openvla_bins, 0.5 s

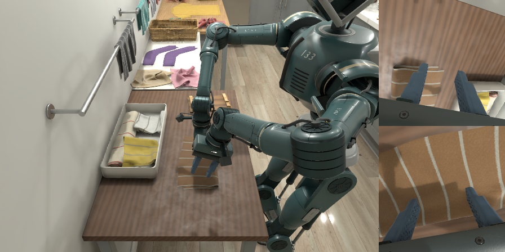R 43 92 1140, -1 80 59, 9 -59 80, 68. L 37 140 887, -31 76 57, -95 -25 -18, 41. Base. Camera 819, -2 -80 -61

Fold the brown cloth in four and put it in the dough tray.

126 134 128 130 120 118 158 125 127 124 128 129 126 94 128 128 128
